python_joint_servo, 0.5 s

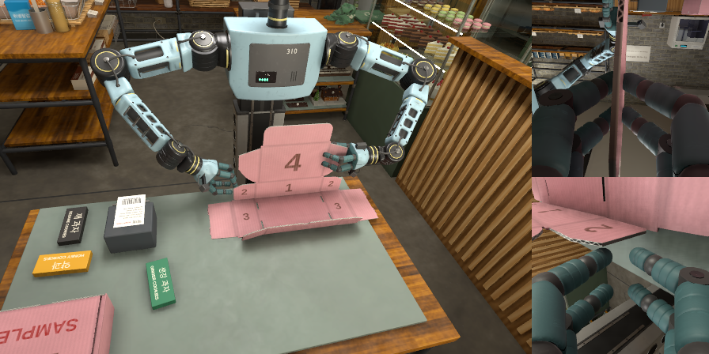R joints 64 83 -100 118 -50 41 -91, 333 -186 56, 0 77 -64, -1 -64 -77, 13, tips 19 -14 131, 19 15 132, -19 15 131, -19 -14 131. L joints 72 69 -109 106 5 56 -37, 371 108 169, -7 -100 -2, 100 -7 -3, 0, tips 18 7 129, 19 -5 130, -19 -6 130, -19 6 131. Torso joints 721. Base. Camera 1073 -291 776, -71 21 -67, 22 97 7
right.servo_j([1.115, 1.454, -1.752, 2.059, -0.868, 0.713, -1.587])
right.gripper.move(0.013)
right.move_thumb(0.019, -0.014, 0.131)
right.move_index(0.019, 0.015, 0.132)
right.move_middle(-0.019, 0.015, 0.131)
right.move_ring(-0.019, -0.014, 0.131)
left.servo_j([1.255, 1.198, -1.904, 1.846, 0.079, 0.986, -0.649])
left.gripper.move(0.000)
left.move_thumb(0.018, 0.007, 0.129)
left.move_index(0.019, -0.005, 0.130)
left.move_middle(-0.019, -0.006, 0.130)
left.move_ring(-0.019, 0.006, 0.131)
torso.move(0.721)
base.move(0.000, 0.000, 0.000)

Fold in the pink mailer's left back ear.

right.servo_j([1.265, 1.107, -1.816, 1.854, -0.874, 0.654, -1.410])
right.gripper.move(0.014)
right.move_thumb(0.019, -0.015, 0.132)
right.move_index(0.019, 0.015, 0.131)
right.move_ring(-0.019, -0.015, 0.131)
left.servo_j([1.255, 1.190, -1.910, 1.844, 0.062, 0.962, -0.652])
left.move_thumb(0.018, -0.016, 0.114)
left.move_index(0.019, 0.032, 0.098)
left.move_middle(-0.019, 0.034, 0.097)
left.move_ring(-0.019, -0.035, 0.095)
